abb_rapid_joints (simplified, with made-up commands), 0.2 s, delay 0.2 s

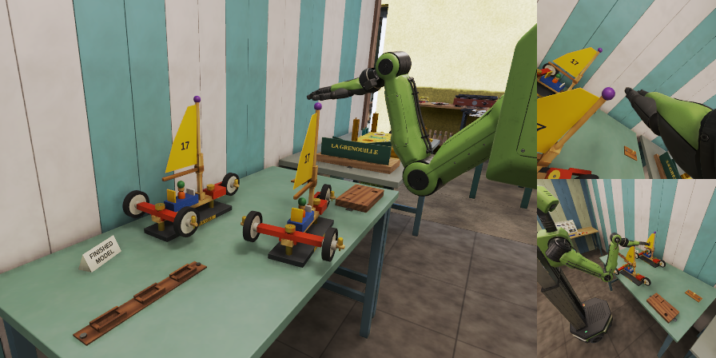R joints 38 7 124 -105 -3, 579 -208 355, 33 -14 -93, 94 1 34, 29, tips 55 104 74, 27 143 97, 5 153 102, -17 145 97. Torso joints 690. Base. Camera 22 689 493, 64 -71 -31, -74 -68 3
MoveAbsJ [37.6,6.9,124.4,-105.0,-3.0], v10, fine, tool0;
g_MoveTo 29.3;
Set_thumb [55.0,103.9,74.3];
Set_index [26.6,143.5,96.5];
Set_middle [4.7,152.9,101.9];
Set_ring [-17.3,145.2,97.2];
Set_torso [689.6];
Set_base [0.0,0.0,0.0];

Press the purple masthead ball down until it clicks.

MoveAbsJ [35.9,-2.5,119.4,-91.5,-3.8], v300, fine, tool0;
g_MoveTo 29.8;
Set_thumb [55.7,103.4,75.0];
Set_index [26.5,143.2,96.3];
Set_middle [3.9,153.2,102.5];
Set_ring [-17.3,145.4,97.0];
Set_base [-0.1,0.0,0.0];
